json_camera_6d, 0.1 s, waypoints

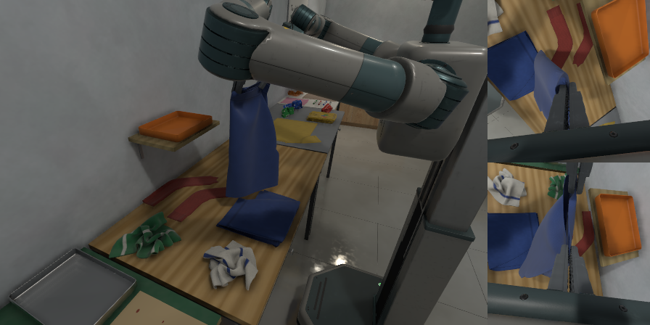R 64 -294 942, -55 78 31, -67 -63 39, 4. L -25 -246 858, -23 65 73, -69 -64 35, 4. Base. Camera 1479, -1 -88 -48
{"right": {"position": [0.064, -0.294, 0.942], "rotation": [-0.501, -0.005, -0.866, -0.670, -0.631, 0.391], "gripper": 0.004}, "left": {"position": [-0.025, -0.246, 0.858], "rotation": [-0.690, 0.421, -0.588, -0.687, -0.636, 0.351], "gripper": 0.004}, "base": [0.000, 0.000, 0.000]}

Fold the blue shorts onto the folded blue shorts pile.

{"right": {"position": [0.039, -0.281, 0.919], "rotation": [-0.464, 0.004, -0.886, -0.698, -0.617, 0.363], "gripper": 0.002}, "left": {"position": [-0.037, -0.227, 0.826], "rotation": [-0.594, 0.456, -0.663, -0.760, -0.589, 0.275], "gripper": 0.000}, "base": [0.000, 0.000, 0.000]}
